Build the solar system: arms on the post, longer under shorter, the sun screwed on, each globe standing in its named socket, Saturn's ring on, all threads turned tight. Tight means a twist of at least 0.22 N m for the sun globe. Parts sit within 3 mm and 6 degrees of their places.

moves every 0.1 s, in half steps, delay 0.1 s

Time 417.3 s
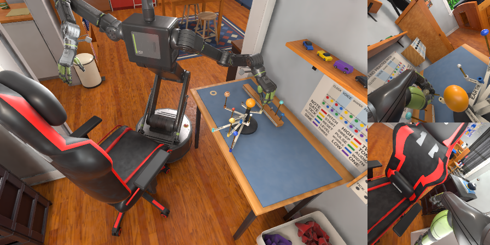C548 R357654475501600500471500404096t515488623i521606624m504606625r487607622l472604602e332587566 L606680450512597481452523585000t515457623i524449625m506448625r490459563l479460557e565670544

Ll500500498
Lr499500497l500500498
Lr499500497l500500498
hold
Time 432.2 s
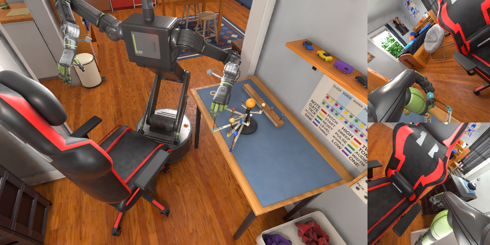C548 R357654475501600500471500404096t515488623i521606624m504606625r487607622l472604602e332587566 L540680431491598481540522589014t515470624i524444625m506438625r490458557l478459552e573663529

hold
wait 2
Lm499505499
hold
Lt500496499i500501500m500503499
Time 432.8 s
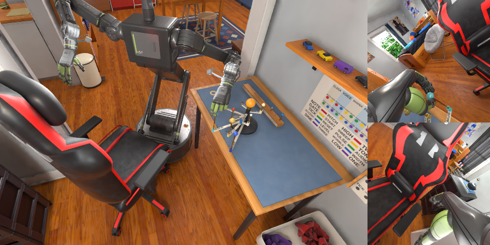C548 R357654475501600500471500404096t515488623i521606624m504606625r487607622l472604602e332587566 L540680431491598481540522589014t515470624i524444625m506438625r490458558l478459552e573663529

Lt500499500i500501500m501501499
Lt500502500i500498500m501498499
Lt500504500i500496500m500496500
Lt500507500i500488500m500493500r500500501l500501501
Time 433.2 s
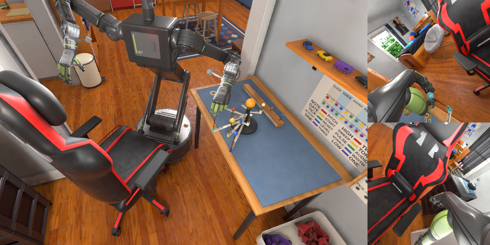C548 R357654475501600500471500404096t515488623i521606624m504606625r487607622l472604602e332587566 L540680431491598481540522589017t515471624i524443625m507437625r490458558l478459552e573663529

Li500488500r500500503l500502504
Lt500502500r500501504l500501503
Lr500500504l500500503
L500488502t500497500i499501500m500501500r500501506l501501504
